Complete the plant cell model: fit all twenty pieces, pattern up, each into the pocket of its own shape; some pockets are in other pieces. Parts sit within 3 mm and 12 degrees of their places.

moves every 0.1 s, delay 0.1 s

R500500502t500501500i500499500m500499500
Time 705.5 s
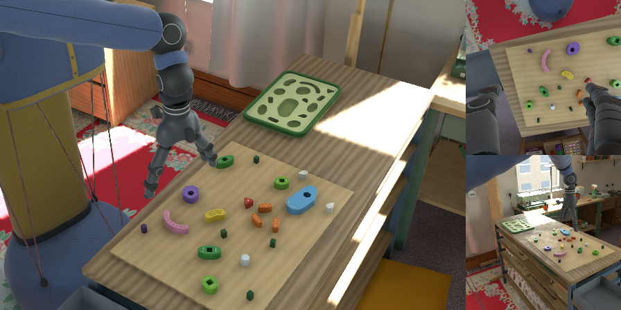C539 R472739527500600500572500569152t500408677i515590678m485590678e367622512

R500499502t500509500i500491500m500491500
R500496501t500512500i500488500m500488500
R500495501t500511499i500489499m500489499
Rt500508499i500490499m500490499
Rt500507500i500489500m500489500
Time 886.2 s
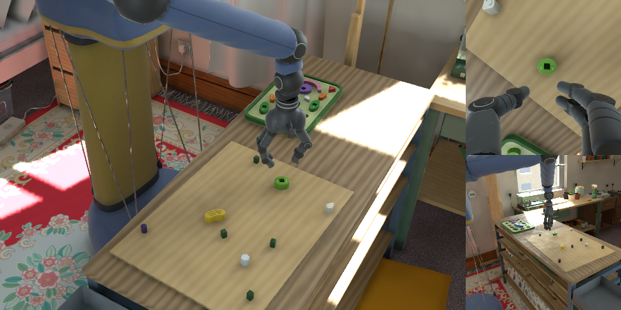C539 R538778589500600500400500491050t500463676i515535678m485535678e453638552

R500502478
R500504486
R500506492
R500505498
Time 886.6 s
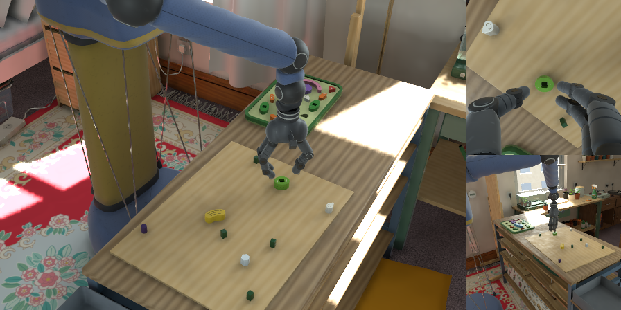C539 R539779580499600500400499491050t500463676i515535678m485535678e450638551

R500503500
hold
hold
hold
hold
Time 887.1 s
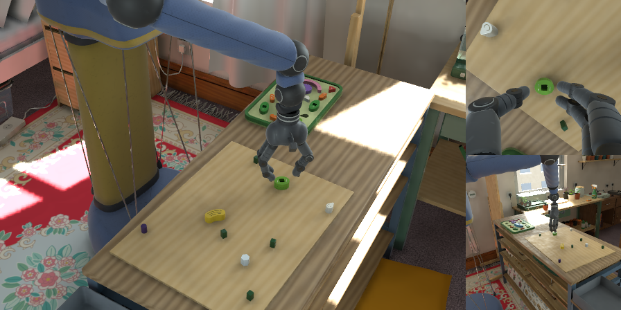C539 R539780579500600499400499491050t500463676i515535678m485535678e450639551

R500505501
R500511501501500500500
R500514501
R500513501
R500510502
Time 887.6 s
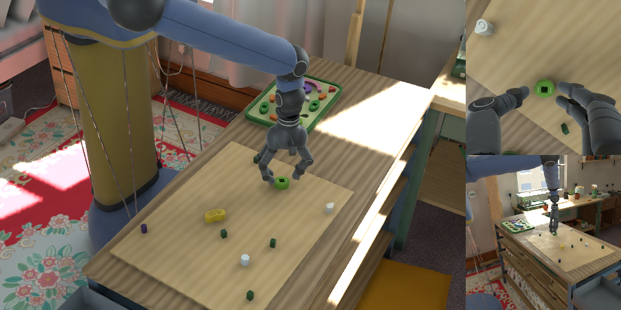C539 R539784579499600500400499491050t500463676i515535678m485535678e451642550

R499506502
R499503502
hold
R500501501
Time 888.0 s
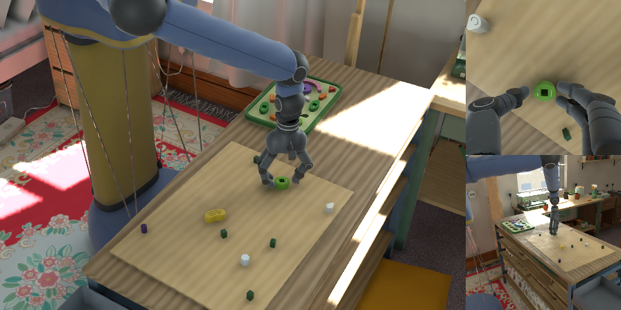C539 R539787579500600500400500491050t500463676i515535678m485535678e451644550

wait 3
Rt500505500i500496500m500495500
hold
Rt500505500i500496500m500495500
Rt500505500i500496500m500495500
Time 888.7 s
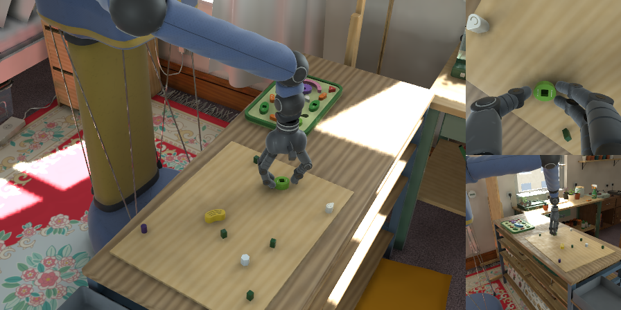C539 R539787579500600500400500491042t500467676i515532678m485531678e451644550

Rt500505500i500496500m500495500
Rt500504500i500496500m500495500
Rt500499500i500496500m500501500
Rt500503499i500499500m500498499
Rt500507498i500497499m500495498
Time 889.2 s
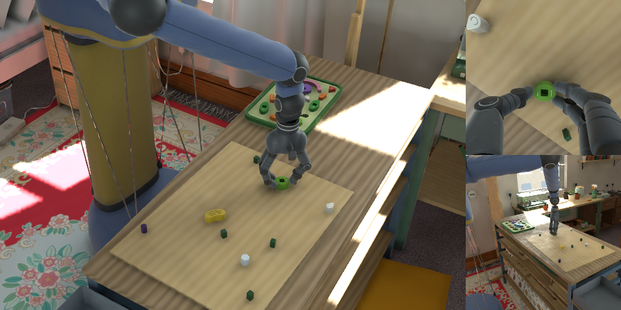C539 R539787579500600500400500491036t500470677i515528678m485528678e451644550

hold
Rm500495499
Ri500496499
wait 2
R500492502
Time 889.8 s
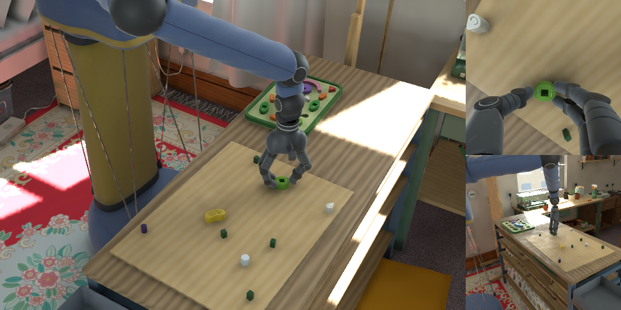C539 R539787579500600500400500491035t500471676i515528678m485528678e451644550

R500484503t500507498m500494499e495485500
R500479510i500495499e497480502
R501479520500498500500
R502484533500496500500
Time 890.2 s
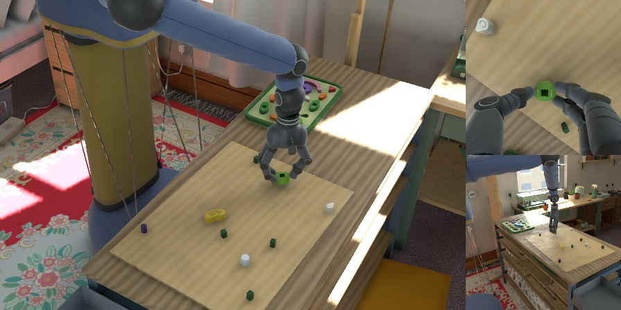C539 R539781581500600500400500491034t500471676i515528678m485528678e451640551

R503490544500493500500t500507498
R504496554500490500500
R504499560500488501500
R504501565500487501500e533493519
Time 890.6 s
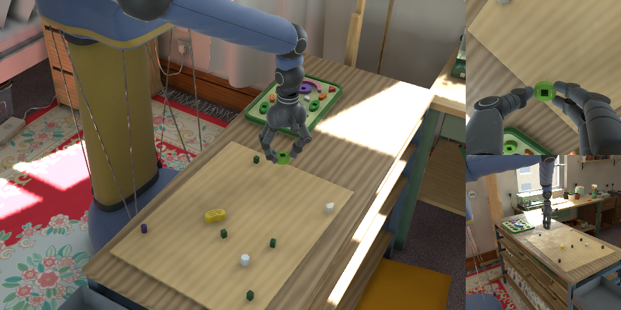C539 R540776598500600500402500481034t500471676i515528678m485528678e456637554

R505500568500487500500e535491522
R504500569500487500500
R504501569500486500500
R504501569500486500500t500508498i500494498m500493498
